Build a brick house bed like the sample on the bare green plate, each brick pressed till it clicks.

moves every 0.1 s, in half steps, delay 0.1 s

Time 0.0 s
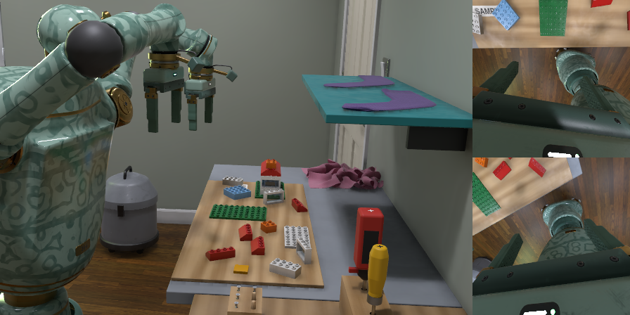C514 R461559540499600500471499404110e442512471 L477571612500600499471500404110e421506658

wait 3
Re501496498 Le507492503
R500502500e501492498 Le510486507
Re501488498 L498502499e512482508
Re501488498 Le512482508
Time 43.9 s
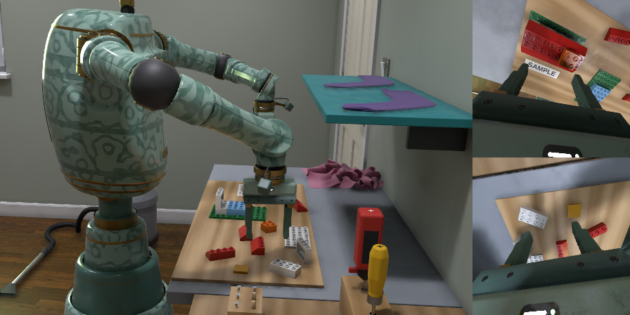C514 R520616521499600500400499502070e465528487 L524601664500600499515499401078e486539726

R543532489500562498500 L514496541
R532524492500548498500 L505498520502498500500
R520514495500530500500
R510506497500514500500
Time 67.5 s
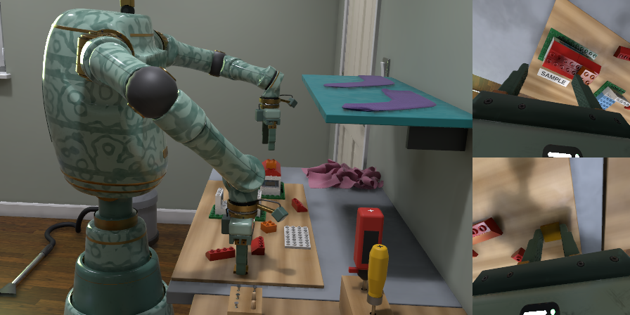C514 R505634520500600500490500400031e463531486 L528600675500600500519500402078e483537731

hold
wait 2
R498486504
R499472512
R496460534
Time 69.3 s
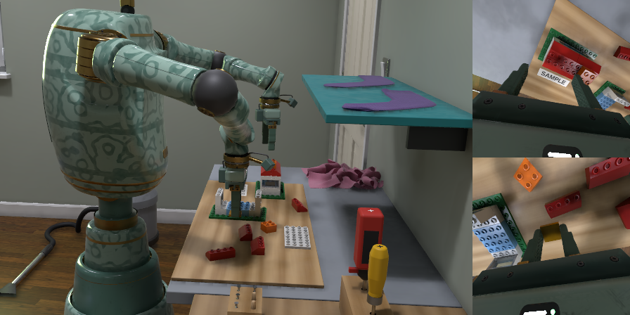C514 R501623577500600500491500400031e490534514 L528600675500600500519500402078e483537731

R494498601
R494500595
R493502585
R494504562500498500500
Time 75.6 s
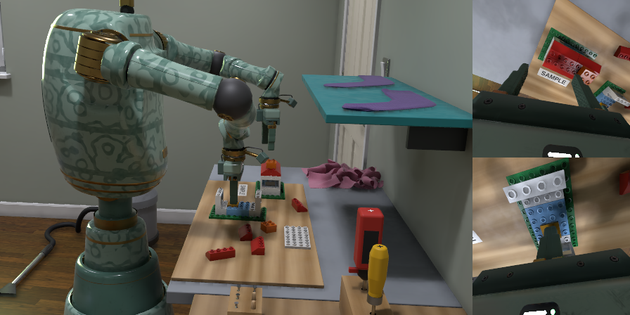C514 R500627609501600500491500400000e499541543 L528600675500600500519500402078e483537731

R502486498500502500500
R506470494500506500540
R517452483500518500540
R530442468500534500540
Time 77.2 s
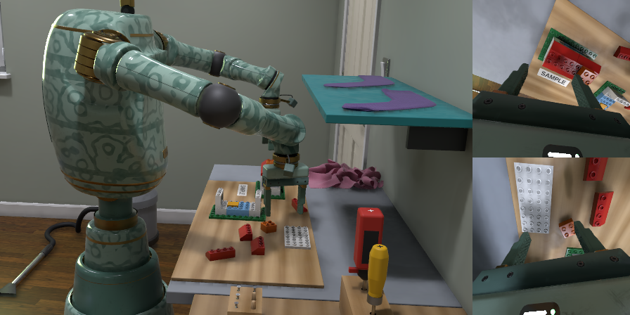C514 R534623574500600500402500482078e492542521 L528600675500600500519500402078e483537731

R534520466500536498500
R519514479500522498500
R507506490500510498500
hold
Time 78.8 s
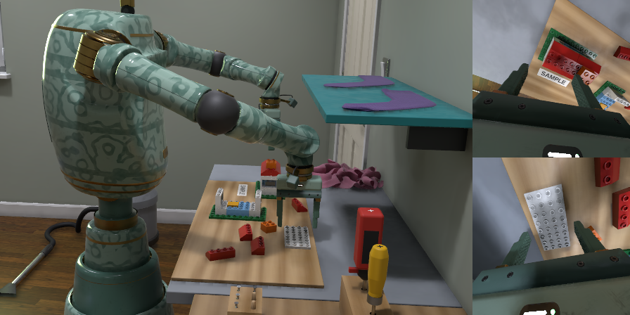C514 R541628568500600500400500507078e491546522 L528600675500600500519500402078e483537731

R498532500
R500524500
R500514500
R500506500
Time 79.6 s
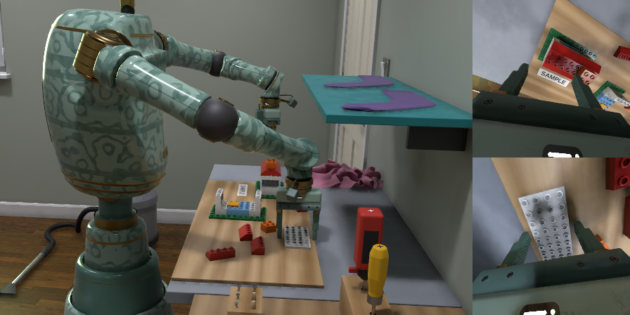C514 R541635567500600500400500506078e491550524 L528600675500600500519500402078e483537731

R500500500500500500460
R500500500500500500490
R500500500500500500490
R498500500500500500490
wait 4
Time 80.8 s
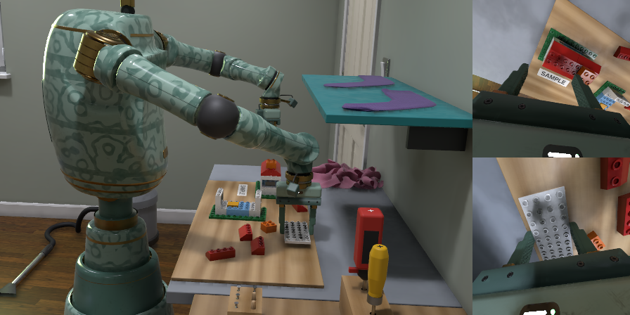C514 R540630568500600500400500503063e491548523 L528600675500600500519500402078e483537731

R466440540500458500500
R461450546500450500500
R459456551500446500500
R457462553500442502500
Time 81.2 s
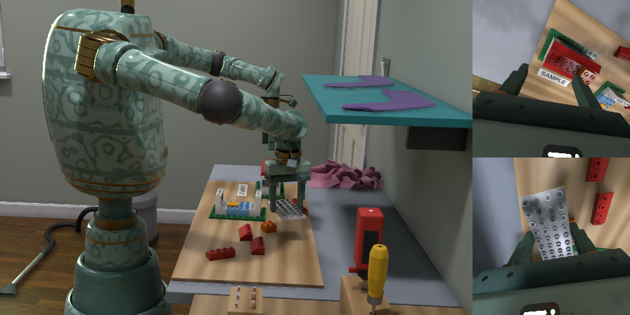C514 R534619576501600500403501475063e493540521 L528600675500600500519500402078e483537731

R457474555500442502500
R455486555498442500500
R453494557498440500500
R455498557500438500500
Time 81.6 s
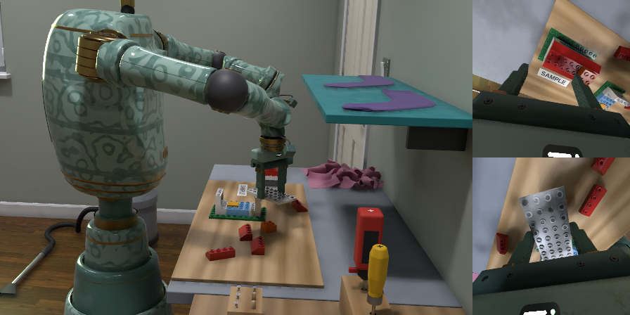C514 R524613589501600500427500431063e496534525 L528600675500600500519500402078e483537731

R455500557500440500500e512500535
R455500555500440500500
R457500553500442502500
R461502548500448500500
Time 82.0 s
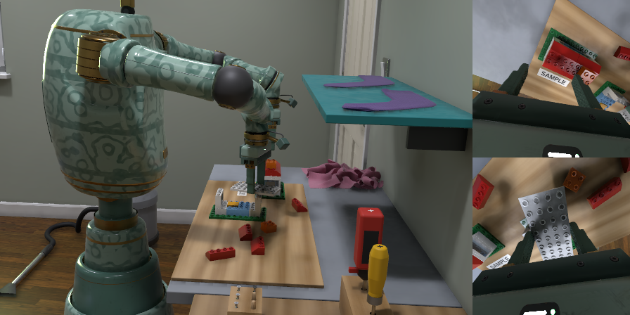C514 R514613601500600500466500406063e499533533 L528600675500600500519500402078e483537731

R470504536500462500500
R481504521500478500500
R492504508500490500500
R498502502
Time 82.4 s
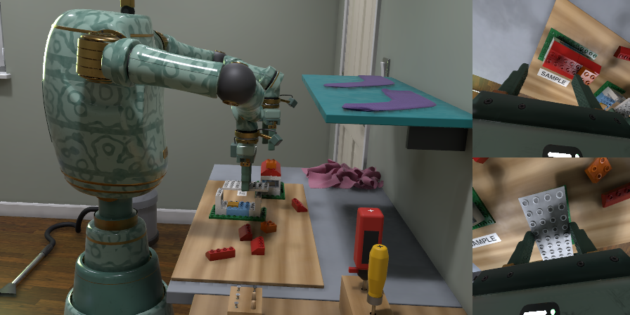C514 R508614608500600500491500400063e500533540 L528600675500600500519500402078e483537731

hold
hold
R480504501
R462510504
R472512504
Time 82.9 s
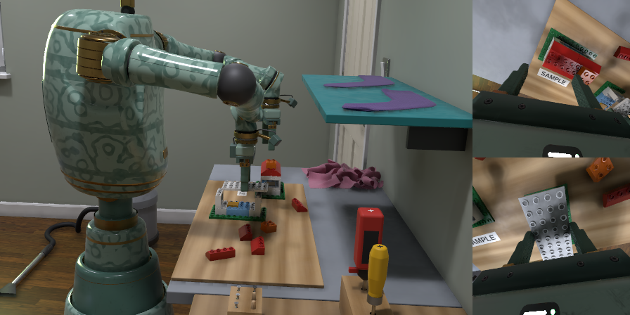C514 R507615608500600500491500400063e500533541 L528600675500600500519500402078e483537731

R490512501500498502500
R500510500
R502506498500500500500
R502502498
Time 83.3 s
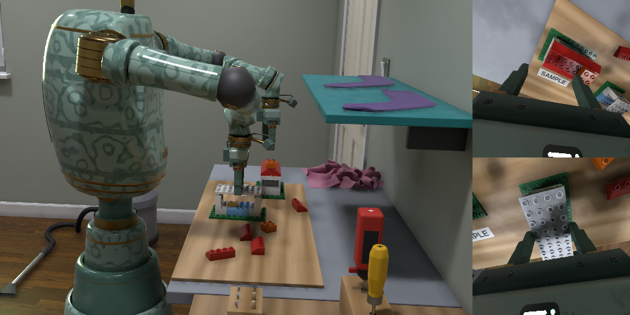C514 R503617609500600500492500400063e500535541 L528600675500600500519500402078e483537731

R502502498
R500502500
R500502502
R498502502
R496502500
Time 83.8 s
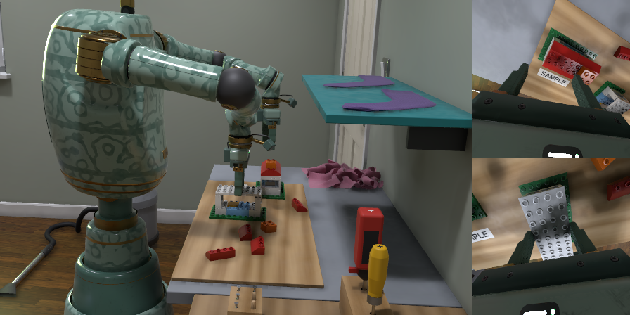C514 R503618608499600500492500400063e500535541 L528600675500600500519500402078e483537731

hold
R496502496
R498502496
R500502496
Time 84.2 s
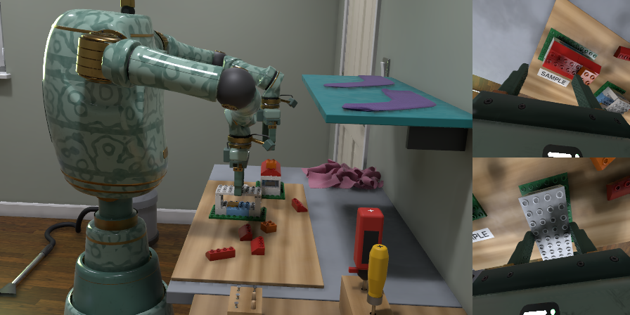C514 R503618608500600500492500400063e500535541 L528600675500600500519500402078e483537731

R502502498
R502502500
hold
R498502500
R498506500
R498510500
R498512498
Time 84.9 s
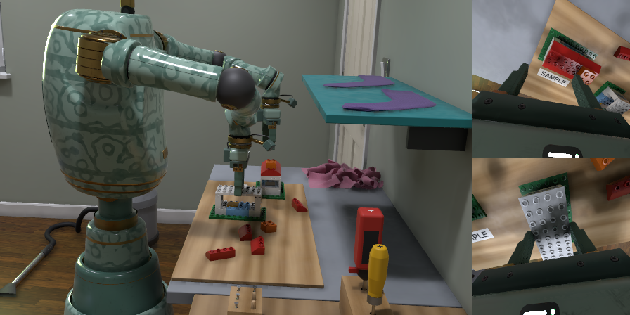C514 R503618608500600500492500400063e500535541 L528600675500600500518500402078e483537731

R498516498
R498520498
R498524498
hold
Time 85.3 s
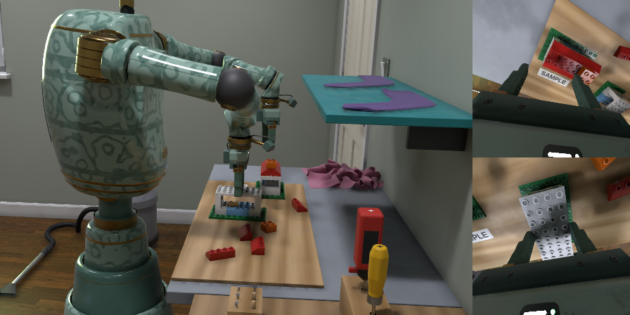C514 R503619608500600500492500400063e500536541 L528600675500600500519500402078e483537731

hold
R498510498
R498502500500500502511
R498500500
hold
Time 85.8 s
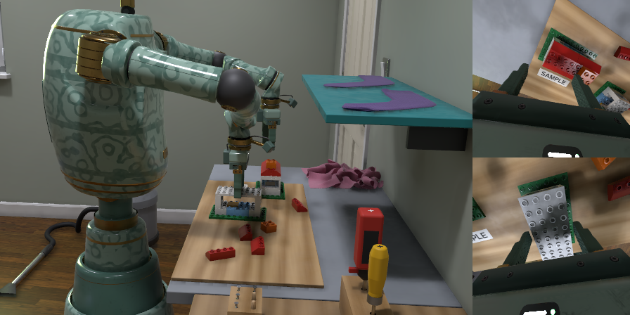C514 R503619608500600500492500400074e500536541 L528600675500600500519500402078e483537731

hold
R500496500 L500498498
R500484498 L501500488
R498472492500504500500 L502502474
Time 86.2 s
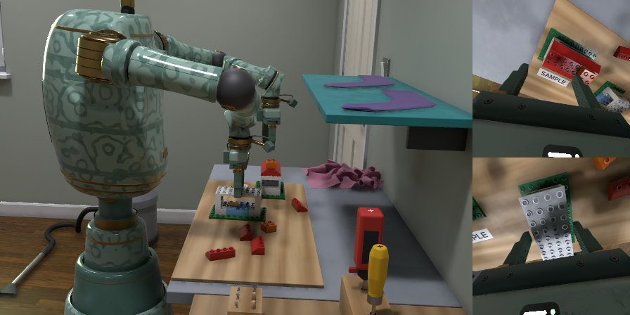C514 R503618608499600500492500400074e500536541 L528600674500600500519500402078e483537731

R494466468500514500500 L505502448
R492466438500526498496e486484435 L510502425
R489476419500534500500e477492417 L513502409
R487488409500538500500 L512502401
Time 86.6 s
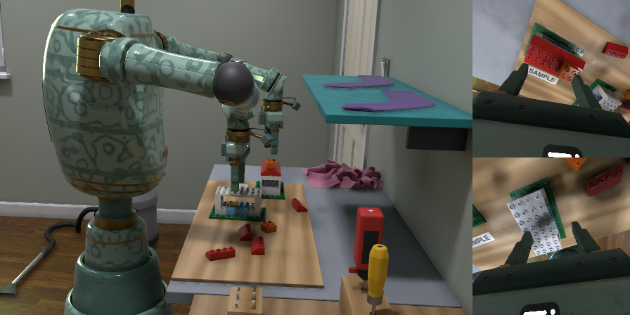C514 R502612601500600500481500402070e499532533 L530601664500600500519500402078e489538724

R486494407500540500500 L512504403
R486494407500540500500 L514506405500500498500
R486494407500540502500 L523518410
R486494405500540500500 L531534420
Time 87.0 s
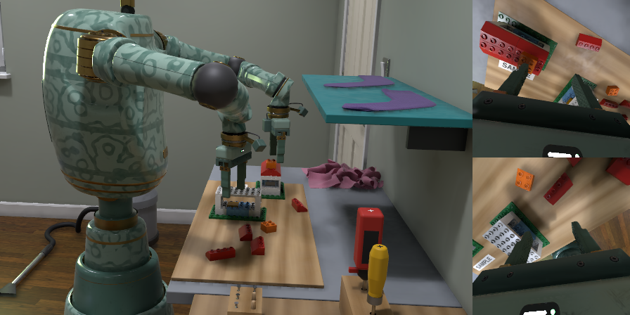C514 R500610581500600501453501412070e490530513 L533602643500600500519500402078e500540707

R486494405498540500500 L540554437
R486494407498538500500 L549566453
R487494409500538500500 L554564465
R487494409500540500500 L550558471
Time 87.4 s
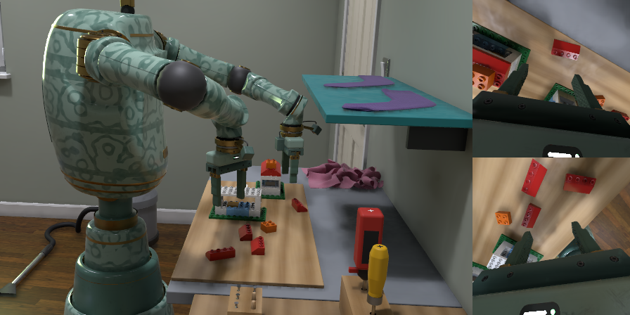C514 R497608560500600500428500430070e476529495 L541613628499600500519500402078e504547689

R487494411500538502500 L539542480
R489494419500534502500 L525524490
R490494440498526500500 L512512497
R494496462498516500500
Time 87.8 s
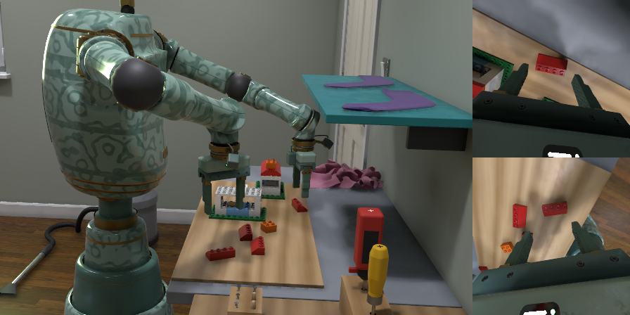C514 R494607541500600501412500453070e458527483 L550623623499600500519500402078e503551676

R497498482498508500500
hold
R500500500500500500500
hold
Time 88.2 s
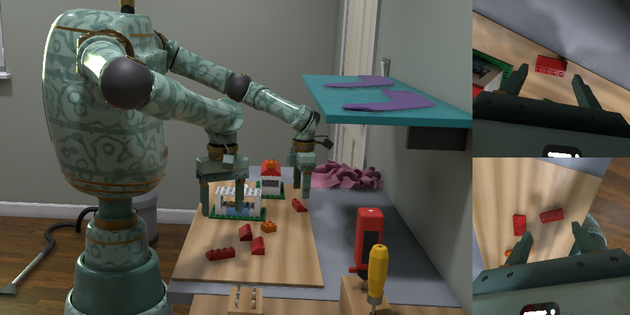C514 R494607536500600500408500461070e453526481 L550623623500600500519500402078e503551676

hold
L498510500
L496524500
L496538498
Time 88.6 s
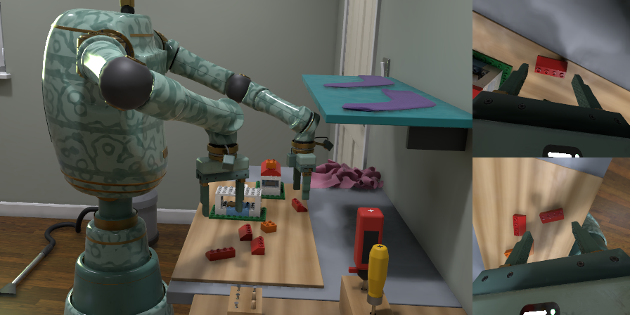C514 R494607536500600500408500461070e453526481 L550625623500600500519500402078e503552675

L498544498
L500534500
L500518500
hold
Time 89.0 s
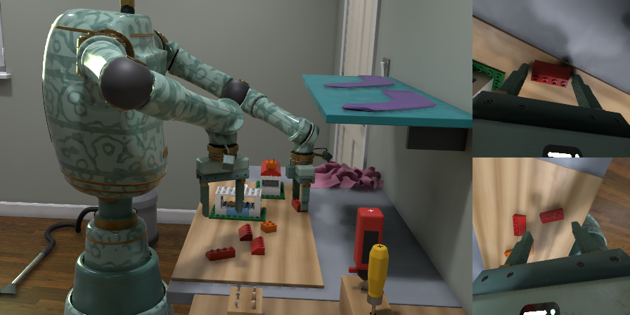C514 R494607535500600500408500460070e453526481 L550633623500600500519500402078e501556672

hold
L500498502498500500460
L500500502498500500460
L500500500500500500460
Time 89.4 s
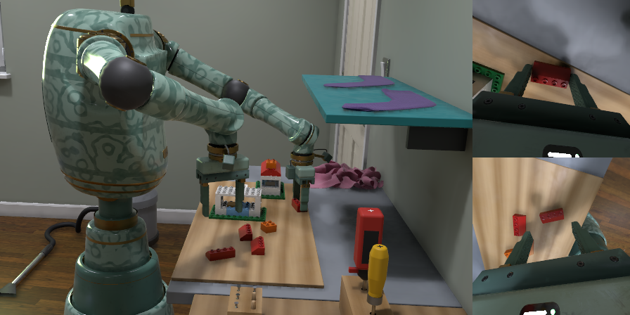C514 R494607536500600500408500460070e453526481 L550633623500600499519499402063e501556672

L498500500500500500490
L498500500500500500490
L500500500500500500490
hold
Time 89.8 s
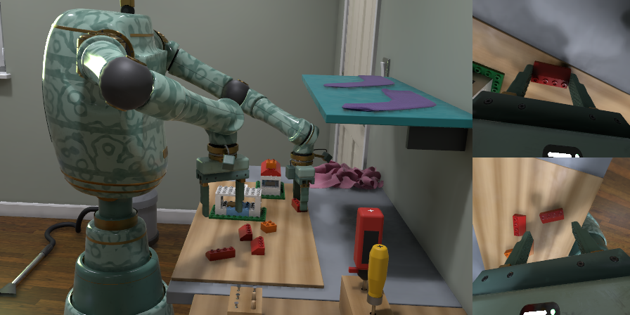C514 R494607536500600500408500460070e453526481 L550633623500600499519499402063e501556672

hold
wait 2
L496486500500502500500
L492470496500508500500
L481458491500526500500
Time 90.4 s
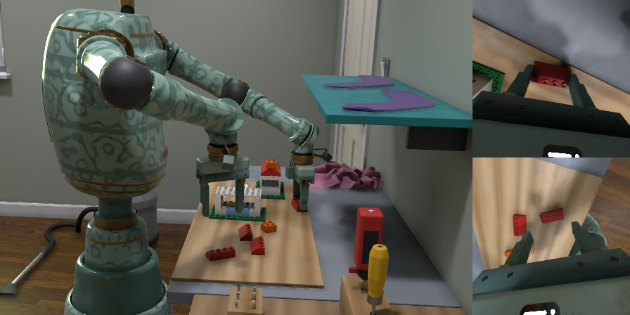C514 R494607536500600500408500460070e453526481 L549633623500600499519499402063e501556673

L467450484502544500500
L459450478502556502500
L455452477502562502500
L452454475500564502500
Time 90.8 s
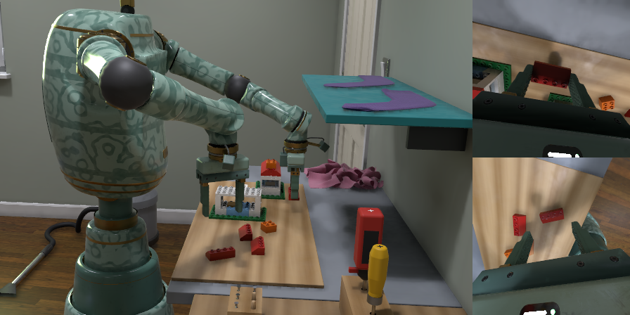C514 R494607536500600500408500460070e453526481 L543622619500600500488500401063e503553678

L453454477500564502500
L452458475502566502500
L450468473502566502500
L448480473502568502500
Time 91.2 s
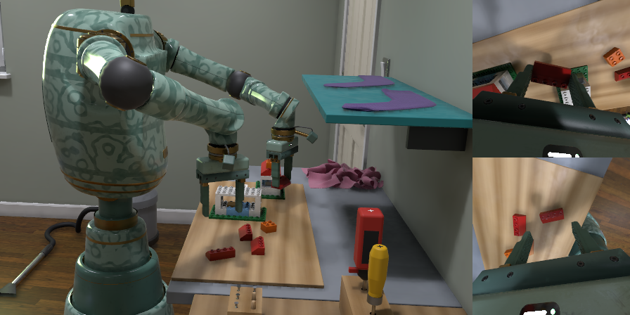C514 R494607536500600500408500460070e453526481 L533612614501600499443500418063e504549680

L448492473502570502500
L448500473500570502500
L450500473500570502500
L452502473502568500500
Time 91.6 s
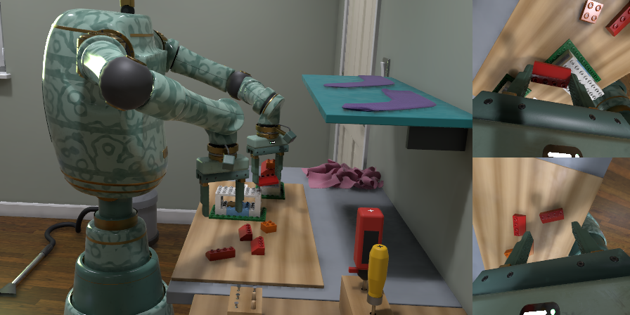C514 R494607536500600500408500460070e453526481 L522609608500600500409500459063e504550678

L454504475502562500500
L467506484500544502500
L479506489500526502500
L490502495500514500500
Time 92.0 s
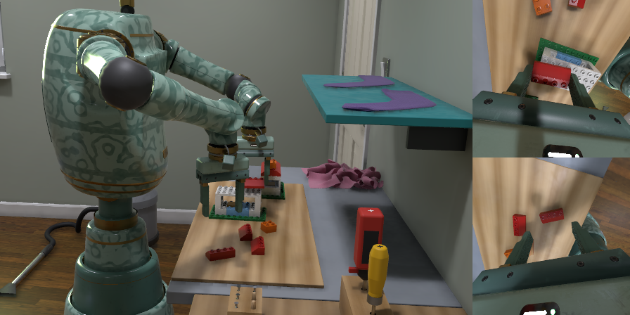C514 R494607535500600500408500460070e453526481 L513610603500600500400500500063e503552675

hold
hold
L498506502498498500500
L496510504496498502500
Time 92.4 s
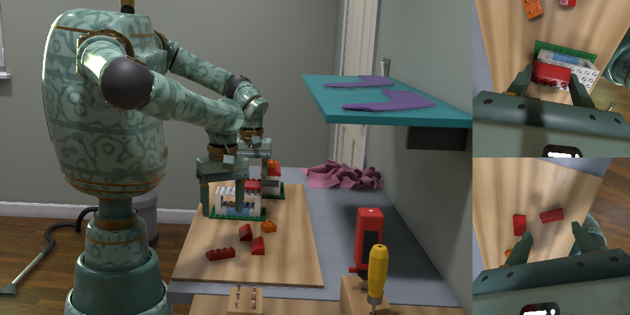C514 R494607536500600500408500460070e453526481 L512611602500600500400500509063e503553674

L496512504496498502500
L500512502
L500510498
L500506496
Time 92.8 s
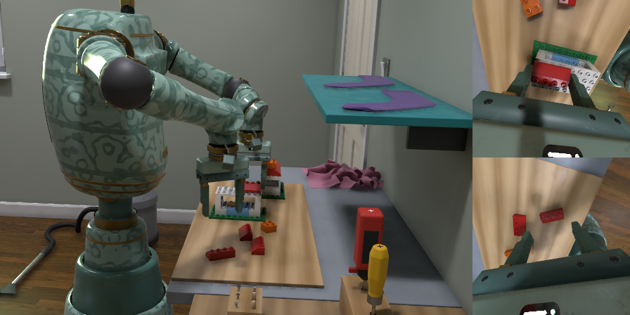C514 R494607536500600500408500460070e453526481 L511613603499600498400499507063e502555676

L500502500
L502502502
L502502504
L500502504
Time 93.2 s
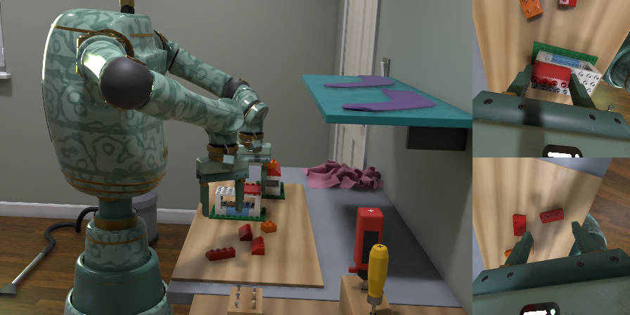C514 R494607536500600500408500460070e453526481 L511614602499600498400499507063e501556675

L498502504
L496502502
hold
L496502498
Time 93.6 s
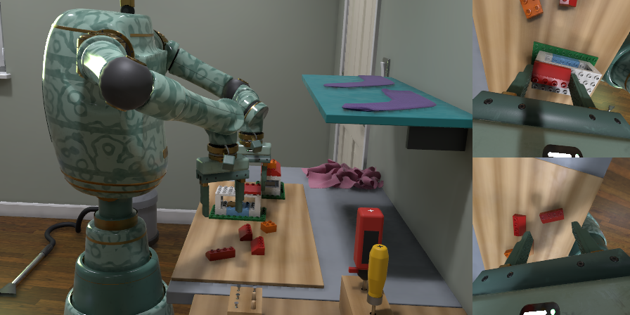C514 R494607535500600500408500460070e453526481 L511614602499600497400499507063e501556676

L498502498
L500502498
L502502500
hold
hold
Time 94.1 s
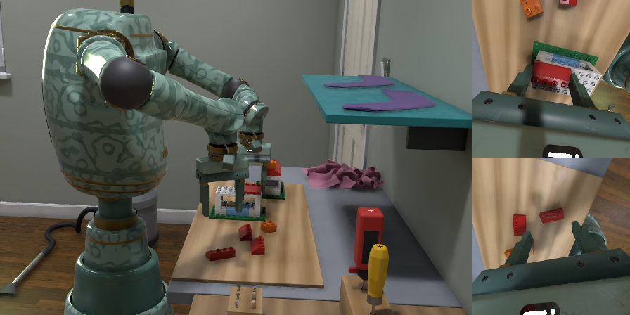C514 R494607536500600500408500460070e453526481 L511614602499600498400500507063e501556675

L498502500
L498506502
L498510502
L498514502
L498518502
L498522504
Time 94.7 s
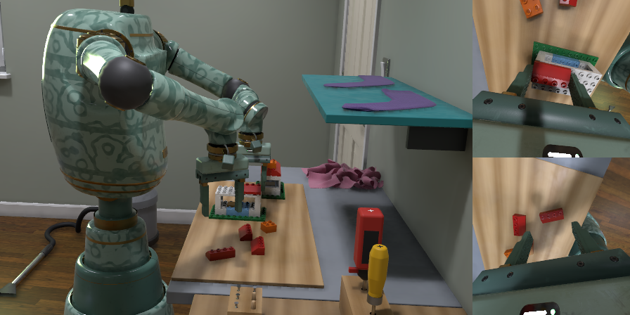C514 R493607536500600500408500460070e453526481 L511614602500600498400500507063e501556675

L498526504
hold
hold
hold
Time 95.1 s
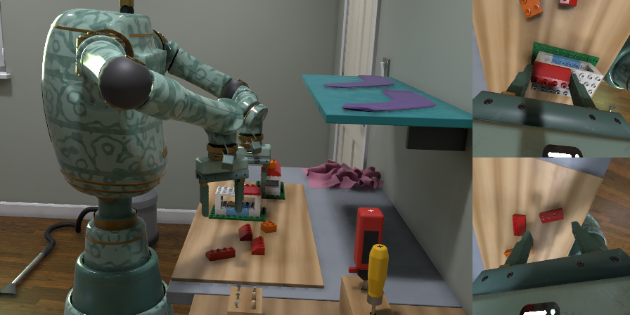C514 R493607536500600500408500460070e453526481 L511615602500600497400500508063e501556675

L498510502
L500502502502500500511
hold
L498500500
hold
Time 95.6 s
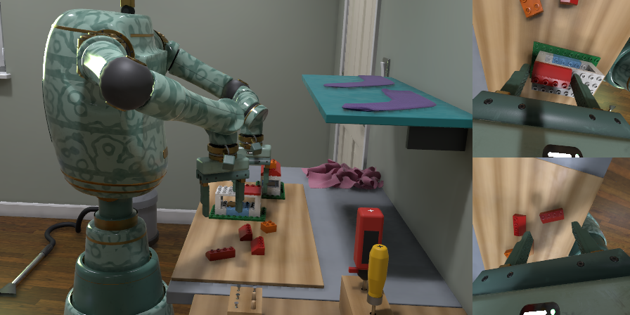C514 R494607536500600500408500460070e453527481 L511616603500600498400500508074e501556675

L500494500
L500484500
L498470506
L490460531
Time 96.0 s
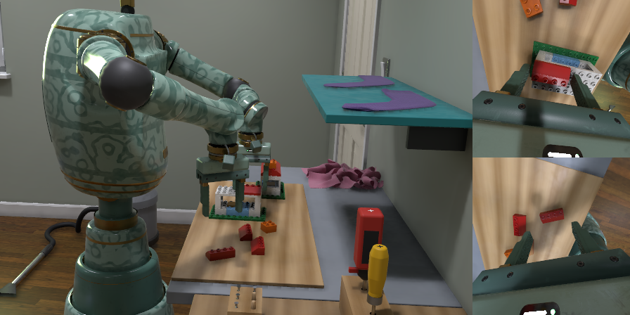C514 R494607536500600500408500460070e453526481 L511614602500600498400500508074e502555675

L479460559500500500489
L471476584e493488583
L468492598e482498595
L464500604e472500600
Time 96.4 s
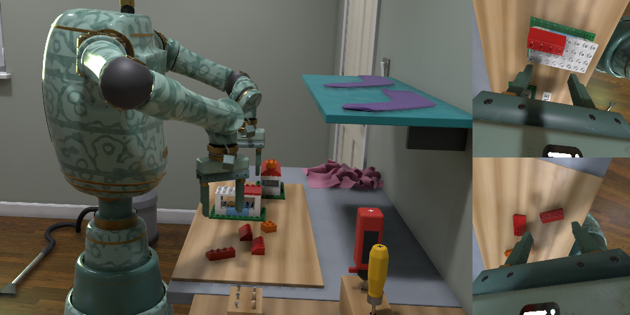C514 R494607536500600500408500460070e453526481 L507606617501600498400501508063e502551688

L464502604502500502500e464496600
L464502604e456492599
R498502502 L464502604e446490599
R498512502 L464502604e438488598
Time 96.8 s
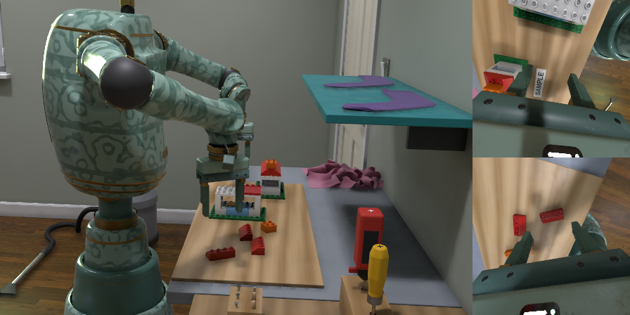C514 R494607536500600500408500460070e453526481 L500607637501600498400501508063e494550710

R498528504 L464502606502500502500e427482594
R496548506 L464502604e419476591
R496562508 L466502604
R496554508 L466502600
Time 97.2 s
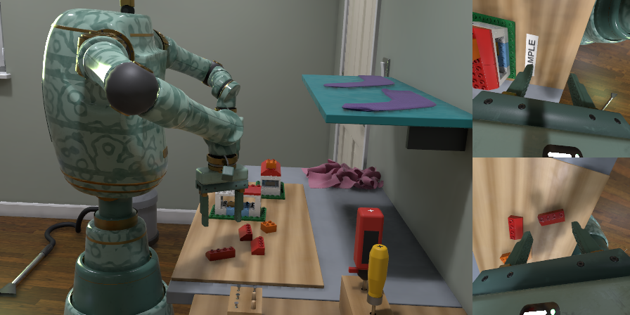C514 R493615537500600500408500461070e455529482 L492607662501600499400501508063e478546731

R498536506 L467500590502498502500
R498516502 L476500566
R500504500 L486500541
L493500518
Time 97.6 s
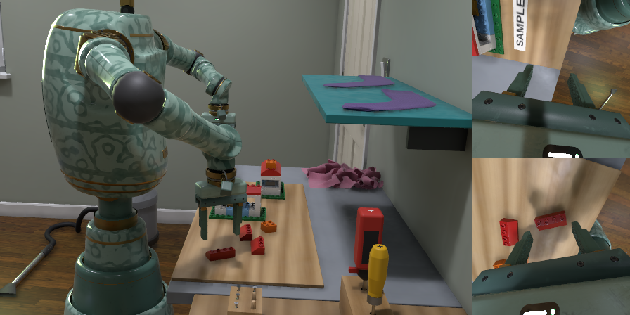C514 R493622538500600500408500461070e458533484 L487607679500600500400500507063e460538745

L498500506
hold
hold
R498510500
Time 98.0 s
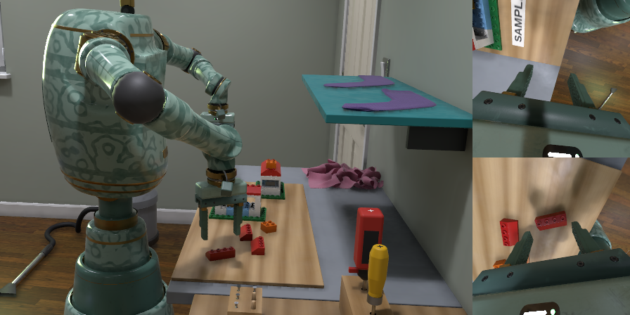C514 R493622538500600500408500460070e458533484 L486607681500600500400500507063e458536746

R498522500
R498530500
R500530500
R500530500
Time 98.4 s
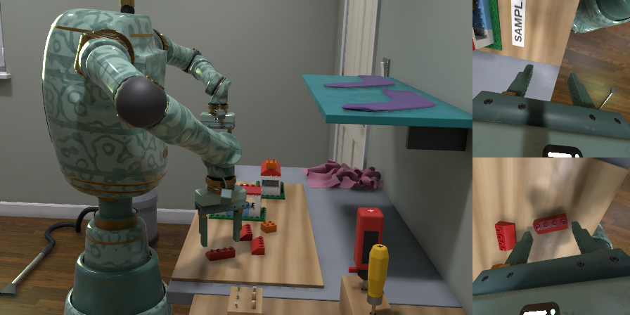C514 R493627538500600500408500460070e459535485 L486607681500600500400500507063e458536746

R500528500
R498522500
R500514500
R500506500
